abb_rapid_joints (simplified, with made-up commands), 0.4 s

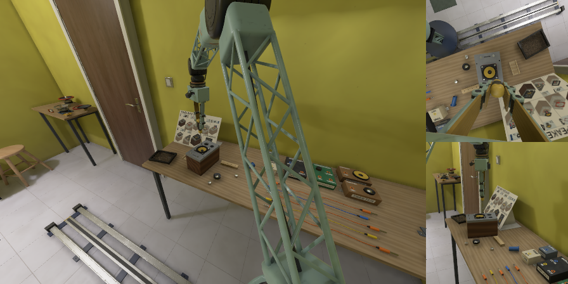R joints 6 35 79 0 66 -109, 881 -91 315, 0 0 -100, 97 23 0, 30. Torso joints 31. Base. Head -24 32. Camera 62 174 722, 77 -34 -54, -40 -92 0
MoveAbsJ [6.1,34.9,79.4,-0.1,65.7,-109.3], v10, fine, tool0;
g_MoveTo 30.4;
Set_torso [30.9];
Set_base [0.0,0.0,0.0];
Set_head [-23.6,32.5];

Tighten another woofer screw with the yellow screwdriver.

MoveAbsJ [6.1,35.2,79.7,-0.1,65.1,-98.5], v20, fine, tool0;
g_MoveTo 22.1;
Set_base [-0.1,0.0,0.0];
